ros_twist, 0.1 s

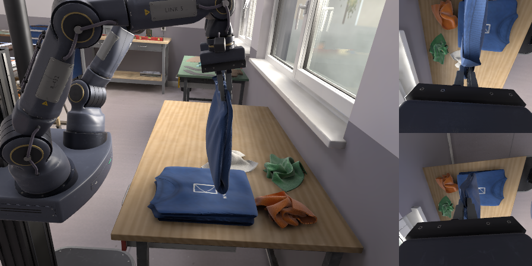R 564 -110 1213, 20 1 -98, -98 0 -20, 7. L 564 109 1213, 20 1 -98, -98 0 -20, 6. Base. Camera 487 -826 1421, 2 91 -41, 100 1 7

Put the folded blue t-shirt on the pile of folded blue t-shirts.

right_twist: {linear: {x: 0.116, y: 0.003, z: -0.019}, angular: {x: -0.02, y: -0.12, z: 0.09}}
right_gripper: {position: 0.004}
left_twist: {linear: {x: 0.104, y: 0.009, z: -0.020}, angular: {x: -0.02, y: -0.21, z: 0.01}}
left_gripper: {position: 0.005}
cmd_vel: {linear: {x: 0.000, y: 0.000}, angular: {z: 0.00}}
